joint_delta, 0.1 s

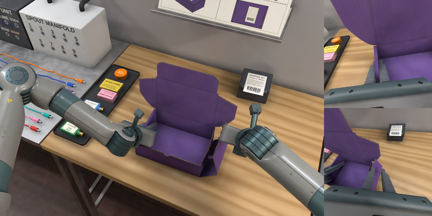R joints 105 50 -92 115 -103 61 -117, 679 -171 994, 57 33 -75, 22 -94 -25, 24. L joints 108 28 -120 122 38 -76 112, 688 124 883, 79 4 -61, 4 -100 -1, 9. Torso joints 565. Base. Camera 58 -248 1785, 60 31 -74, 44 -90 -2

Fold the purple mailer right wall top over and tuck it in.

R500445483517403546613524 L483498488501454493515491 B500500500
